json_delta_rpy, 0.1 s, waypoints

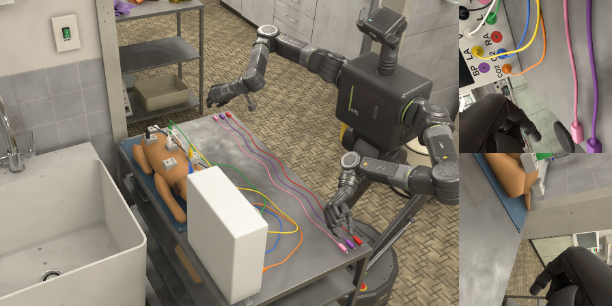R 416 -480 97, -9 -60 -80, 95 -28 10, 10, tips 15 29 125, 15 64 125, 7 44 74, -10 40 66, -22 39 60. L 467 297 68, 25 84 -48, -94 34 11, 10, tips 15 -29 124, 15 -65 125, 6 -43 74, -10 -40 66, -21 -39 59. Base. Camera 1389 915 1141, -48 -64 -60, -81 58 4

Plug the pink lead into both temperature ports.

{"right": {"position": {"x": -25.1, "y": -23.6, "z": -22.6}, "rotation": {"roll": -7.8, "pitch": 5.2, "yaw": 1.7}, "thumb": {"thumb_x": -0.1, "thumb_y": 0.0, "thumb_z": 0.0}, "index": {"index_x": -0.1, "index_y": 0.5, "index_z": 0.1}, "middle": {"middle_x": 0.0, "middle_y": -0.1, "middle_z": 0.0}, "ring": {"ring_x": 0.0, "ring_y": 0.0, "ring_z": 0.4}, "little": {"little_x": 0.2, "little_y": 0.0, "little_z": 0.0}}, "left": {"position": {"x": 0.2, "y": 0.1, "z": -12.0}, "rotation": {"roll": -2.3, "pitch": -1.6, "yaw": 6.5}, "thumb": {"thumb_x": -0.5, "thumb_y": 0.6, "thumb_z": 0.4}, "index": {"index_x": -0.3, "index_y": 0.0, "index_z": 0.0}, "middle": {"middle_x": 0.4, "middle_y": -0.1, "middle_z": -0.2}, "ring": {"ring_x": -0.1, "ring_y": 0.4, "ring_z": -0.5}, "little": {"little_x": -0.1, "little_y": 0.0, "little_z": -0.2}}, "base": {"forward": 0.0, "left": 0.2, "turn_left": 0.0}}
